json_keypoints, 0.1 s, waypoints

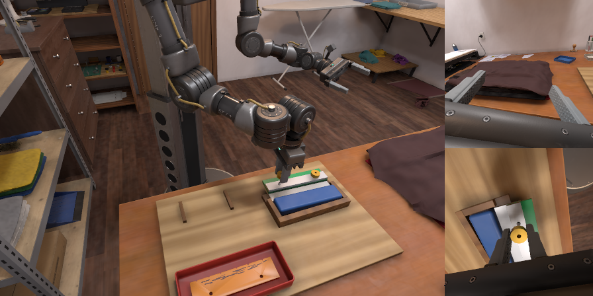R 450 -187 843, 0 0 -100, -72 69 0, 26. L 529 296 968, 93 -36 -7, -36 -86 -37, 110. Base. Camera 580 -706 1364, -42 65 -64, 84 54 0
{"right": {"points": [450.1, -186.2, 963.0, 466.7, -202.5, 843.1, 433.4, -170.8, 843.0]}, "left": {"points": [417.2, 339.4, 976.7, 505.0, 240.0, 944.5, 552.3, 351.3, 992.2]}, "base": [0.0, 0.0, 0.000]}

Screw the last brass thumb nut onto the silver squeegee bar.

{"right": {"points": [451.3, -186.7, 954.8, 462.7, -198.5, 834.7, 438.4, -175.0, 834.9]}, "left": {"points": [417.8, 339.3, 976.6, 505.5, 239.9, 944.4, 552.9, 351.2, 992.0]}, "base": [1.0, 0.0, 0.000]}
